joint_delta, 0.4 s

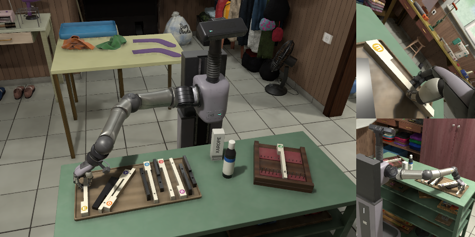R joints 134 74 34 59 -109 -73 75, 431 -650 31, 0 1 -100, 2 -100 -1, 11, tips 12 27 105, 20 50 106, 5 51 105, -9 34 55. Torso joints 666. Base. Camera 1377 -507 945, -81 20 -55, 23 97 2

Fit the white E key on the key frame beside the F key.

R522493503494499479483489t502514495i498492497m499495497r500500497
